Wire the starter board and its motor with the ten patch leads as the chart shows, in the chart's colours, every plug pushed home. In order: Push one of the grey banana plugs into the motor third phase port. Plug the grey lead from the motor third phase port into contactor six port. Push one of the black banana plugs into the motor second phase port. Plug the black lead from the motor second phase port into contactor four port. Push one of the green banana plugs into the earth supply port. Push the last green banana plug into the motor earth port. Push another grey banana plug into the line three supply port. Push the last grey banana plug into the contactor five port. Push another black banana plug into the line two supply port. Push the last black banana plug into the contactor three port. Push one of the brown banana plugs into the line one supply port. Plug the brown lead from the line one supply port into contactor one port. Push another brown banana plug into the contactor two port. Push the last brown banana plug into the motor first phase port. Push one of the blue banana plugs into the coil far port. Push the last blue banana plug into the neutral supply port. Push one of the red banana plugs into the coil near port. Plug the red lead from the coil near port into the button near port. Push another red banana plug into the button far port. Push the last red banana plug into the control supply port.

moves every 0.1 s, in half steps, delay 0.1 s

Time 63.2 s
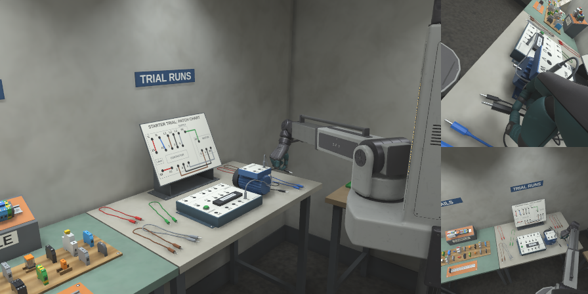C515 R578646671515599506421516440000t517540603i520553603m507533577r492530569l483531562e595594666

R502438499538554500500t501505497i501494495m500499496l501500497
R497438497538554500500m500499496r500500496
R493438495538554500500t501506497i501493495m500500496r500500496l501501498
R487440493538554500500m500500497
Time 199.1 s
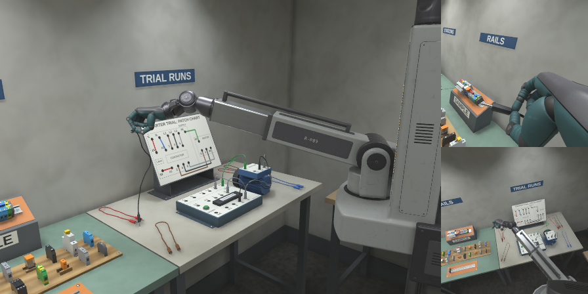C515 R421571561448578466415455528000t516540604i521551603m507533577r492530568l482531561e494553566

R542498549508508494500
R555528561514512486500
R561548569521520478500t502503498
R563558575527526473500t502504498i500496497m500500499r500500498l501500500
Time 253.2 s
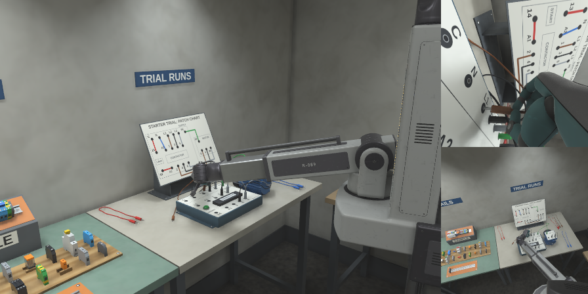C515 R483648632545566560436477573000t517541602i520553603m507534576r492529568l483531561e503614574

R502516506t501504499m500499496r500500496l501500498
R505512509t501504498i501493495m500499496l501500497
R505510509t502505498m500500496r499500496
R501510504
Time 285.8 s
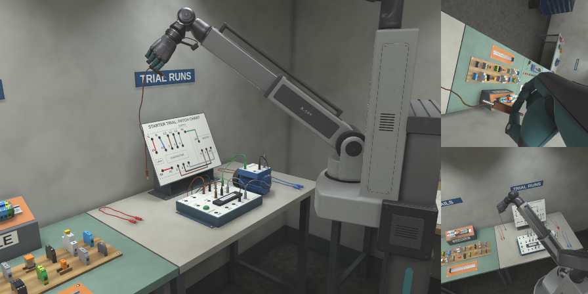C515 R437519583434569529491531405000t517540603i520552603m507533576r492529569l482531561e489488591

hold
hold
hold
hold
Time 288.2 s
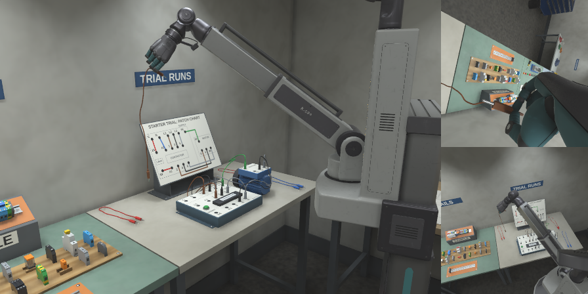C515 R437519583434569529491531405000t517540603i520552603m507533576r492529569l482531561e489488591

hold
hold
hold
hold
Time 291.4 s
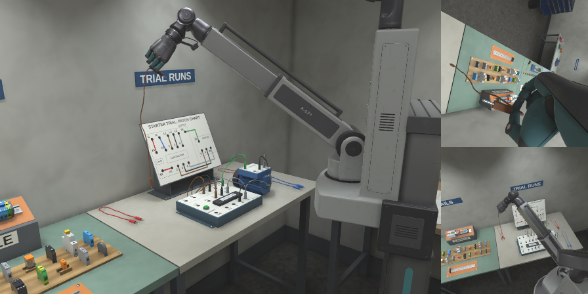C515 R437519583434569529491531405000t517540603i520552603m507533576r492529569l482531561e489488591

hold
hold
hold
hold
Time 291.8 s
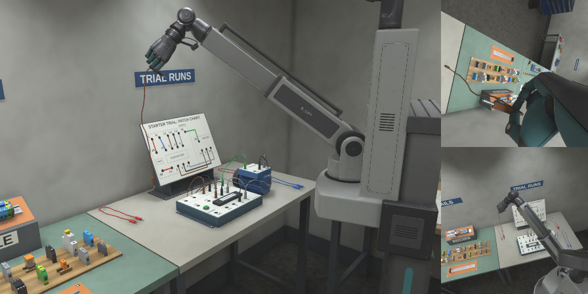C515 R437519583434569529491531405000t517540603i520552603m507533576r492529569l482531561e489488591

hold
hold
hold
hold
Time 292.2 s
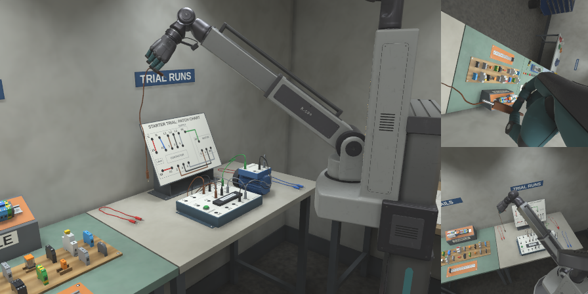C515 R437519583434569529491531405000t517540603i520552603m507533576r492529569l482531561e489488591

hold
hold
hold
hold
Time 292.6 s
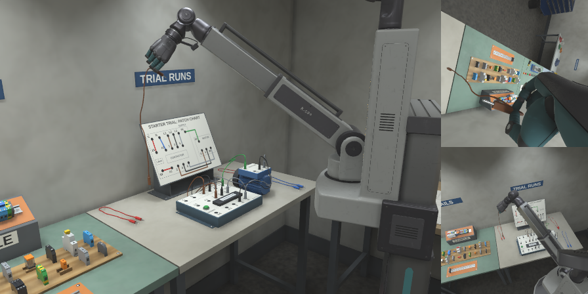C515 R437519583434569529491531405000t517540603i520552603m507533576r492529569l482531561e489488591

hold
hold
hold
hold
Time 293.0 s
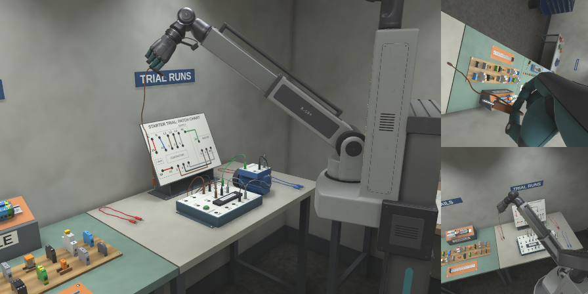C515 R437519583434569529491531405000t517540603i520552603m507533576r492529569l482531561e489488591

hold
hold
hold
hold
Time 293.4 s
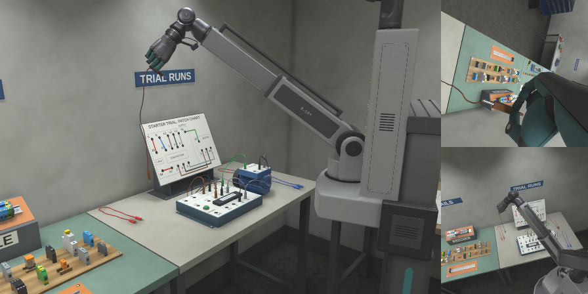C515 R437519583434569529491531405000t517540603i520552603m507533576r492529569l482531561e489488591

hold
hold
hold
hold
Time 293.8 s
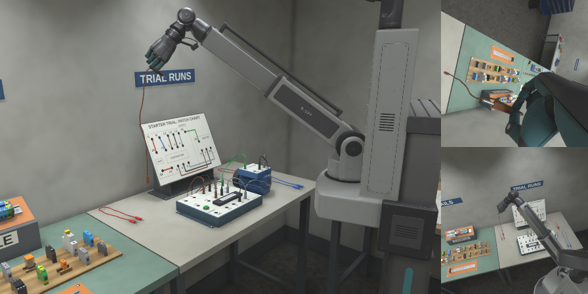C515 R437519583434569529491531405000t517540603i520552603m507533576r492529569l482531561e489488591

hold
hold
hold
hold
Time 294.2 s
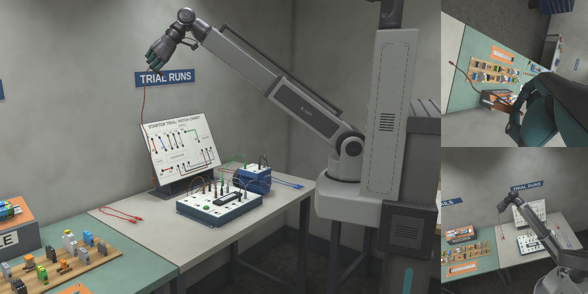C515 R437519583434569529491531405000t517540603i520552603m507533576r492529569l482531561e489488591

hold
hold
hold
hold
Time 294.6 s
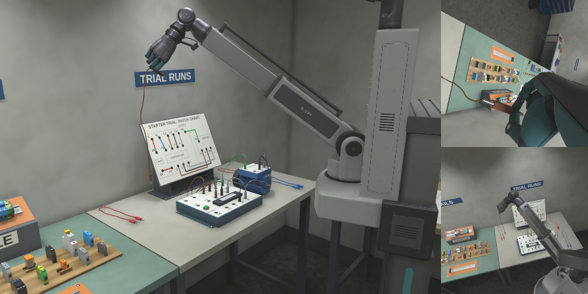C515 R437519583434569529491531405000t517540603i520552603m507533576r492529569l482531561e489488591

hold
hold
hold
hold
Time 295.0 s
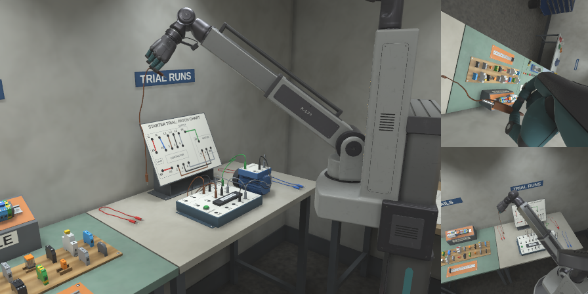C515 R437519583434569529491531405000t517540603i520552603m507533576r492529569l482531561e489488591

hold
hold
hold
hold
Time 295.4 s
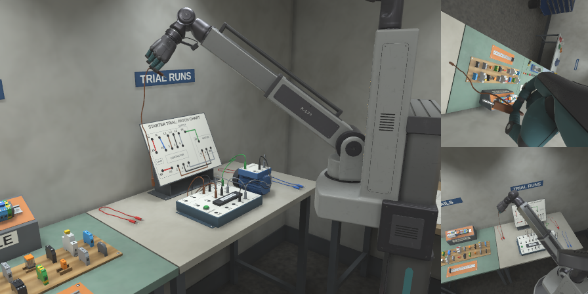C515 R437519583434569529491531405000t517540603i520552603m507533576r492529569l482531561e489488591

hold
hold
hold
hold
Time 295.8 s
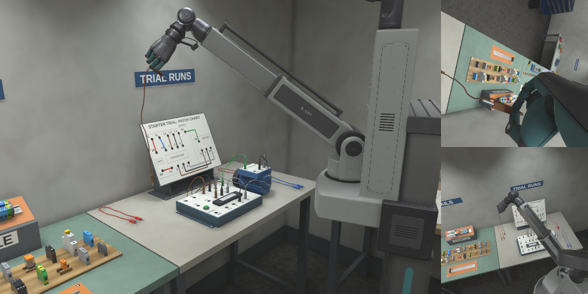C515 R437519583434569529491531405000t517540603i520552603m507533576r492529569l482531561e489488591

hold
hold
hold
hold
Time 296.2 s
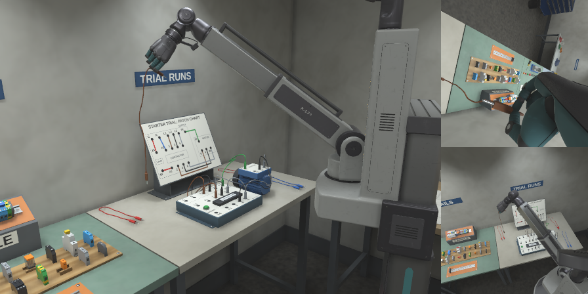C515 R437519583434569529491531405000t517540603i520552603m507533576r492529569l482531561e489488591

hold
hold
hold
hold
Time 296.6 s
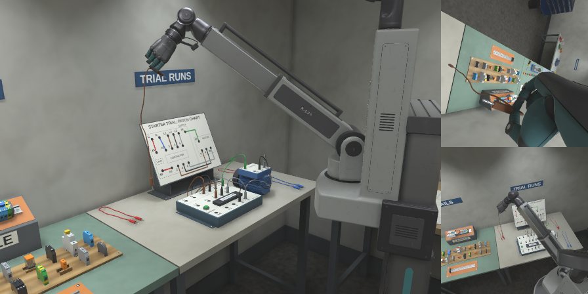C515 R437519583434569529491531405000t517540603i520552603m507533576r492529569l482531561e489488591

hold
hold
hold
hold
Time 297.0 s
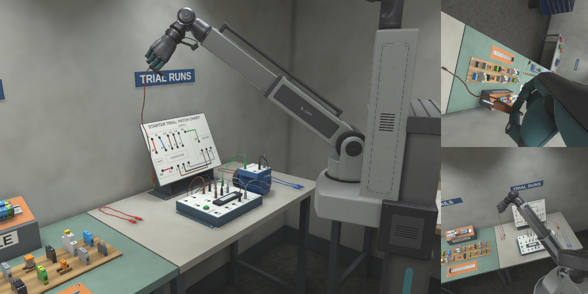C515 R437519583434569529491531405000t517540603i520552603m507533576r492529569l482531561e489488591

hold
hold
hold
hold
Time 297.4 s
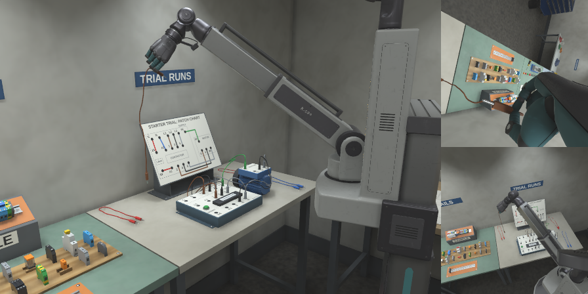C515 R437519583434569529491531405000t517540603i520552603m507533576r492529569l482531561e489488591

hold
hold
hold
hold
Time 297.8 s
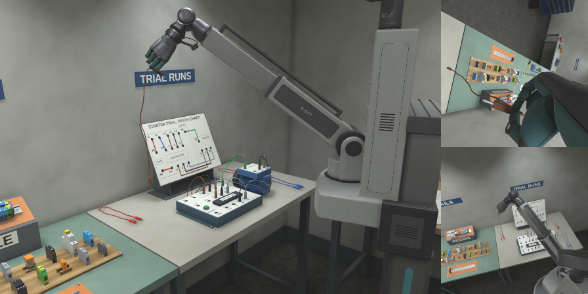C515 R437519583434569529491531405000t517540603i520552603m507533576r492529569l482531561e489488591

hold
hold
hold
hold
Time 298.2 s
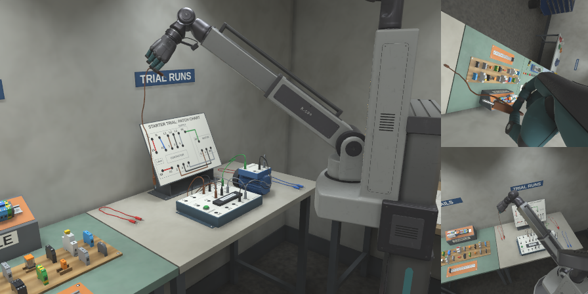C515 R437519583434569529491531405000t517540603i520552603m507533576r492529569l482531561e489488591

hold
hold
hold
hold
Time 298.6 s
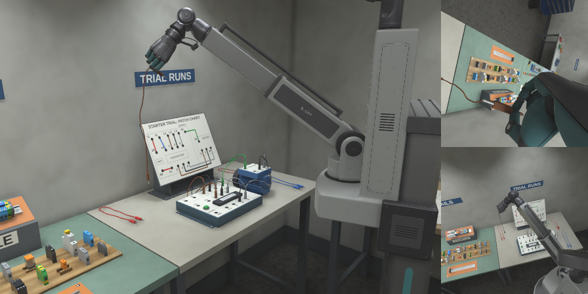C515 R437519583434569529491531405000t517540603i520552603m507533576r492529569l482531561e489488591

hold
hold
hold
hold
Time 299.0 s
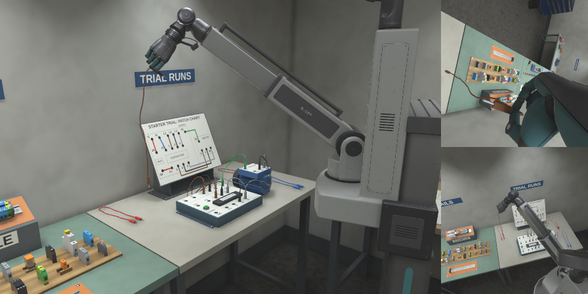C515 R437519583434569529491531405000t517540603i520552603m507533576r492529569l482531561e489488591

hold
hold
hold
hold
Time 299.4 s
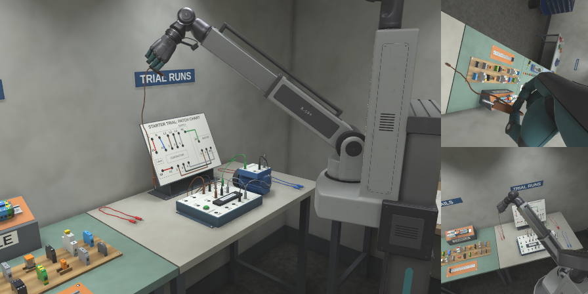C515 R437519583434569529491531405000t517540603i520552603m507533576r492529569l482531561e489488591

hold
hold
hold
hold
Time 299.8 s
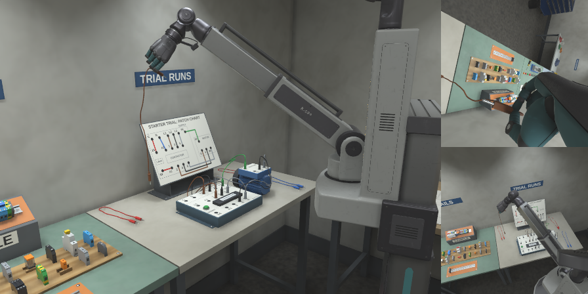C515 R437519583434569529491531405000t517540603i520552603m507533576r492529569l482531561e489488591

hold
hold
hold
hold
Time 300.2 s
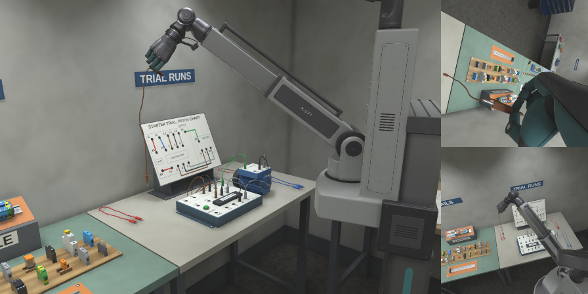C515 R437519583434569529491531405000t517540603i520552603m507533576r492529569l482531561e489488591

hold
hold
hold
hold
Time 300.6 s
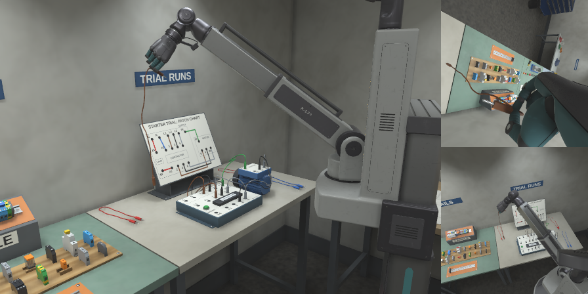C515 R437519583434569529491531405000t517540603i520552603m507533576r492529569l482531561e489488591

hold
hold
hold
hold
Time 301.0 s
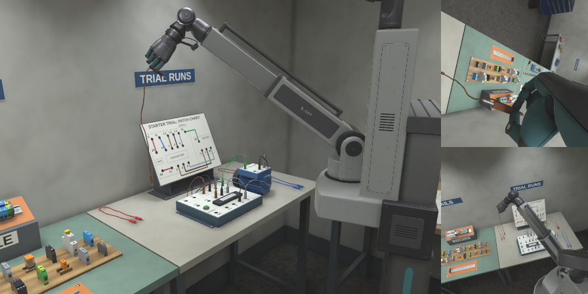C515 R437519583434569529491531405000t517540603i520552603m507533576r492529569l482531561e489488591

hold
hold
hold
hold
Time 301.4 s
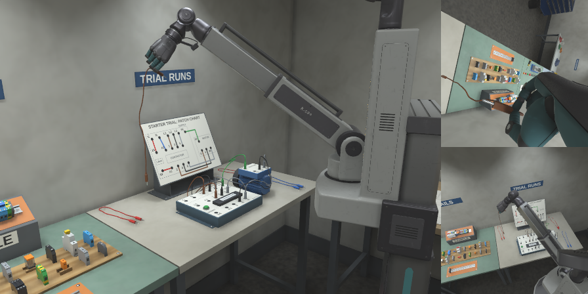C515 R437519583434569529491531405000t517540603i520552603m507533576r492529569l482531561e489488591

hold
hold
hold
hold
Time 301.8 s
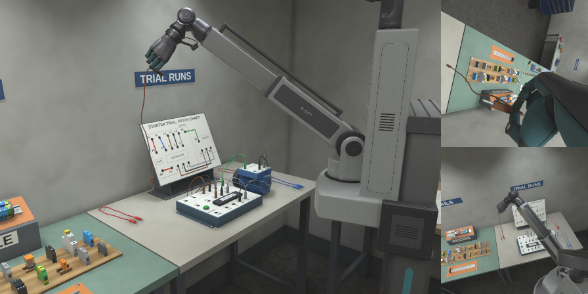C515 R437519583434569529491531405000t517540603i520552603m507533576r492529569l482531561e489488591

hold
hold
hold
hold
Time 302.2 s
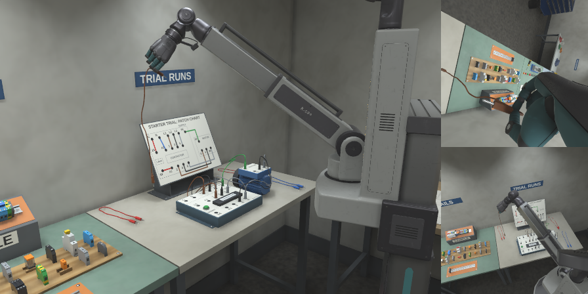C515 R437519583434569529491531405000t517540603i520552603m507533576r492529569l482531561e489488591

hold
hold
hold
hold
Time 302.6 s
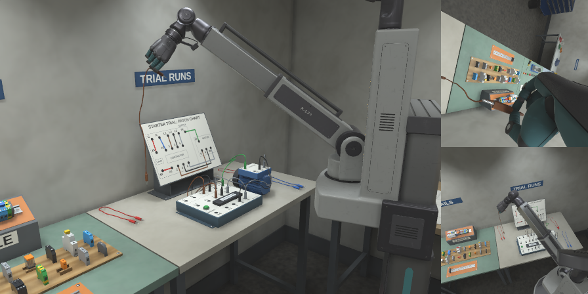C515 R437519583434569529491531405000t517540603i520552603m507533576r492529569l482531561e489488591

hold
hold
hold
hold
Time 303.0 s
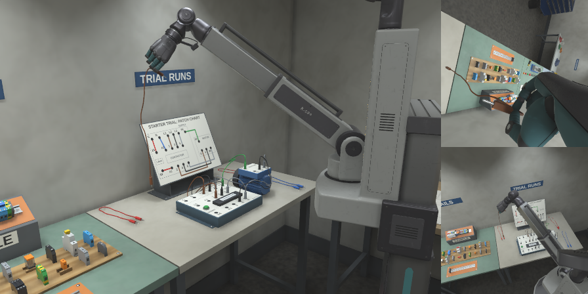C515 R437519583434569529491531405000t517540603i520552603m507533576r492529569l482531561e489488591

hold
hold
hold
hold
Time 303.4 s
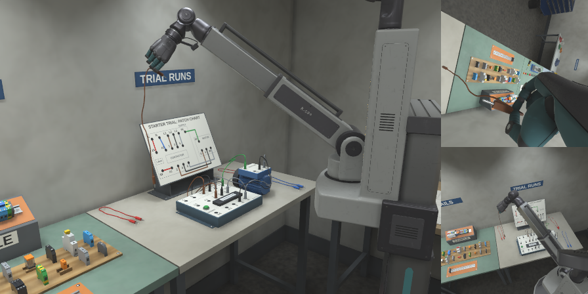C515 R437519583434569529491531405000t517541603i520552603m507533576r492529569l482531561e489488591

hold
hold
hold
hold
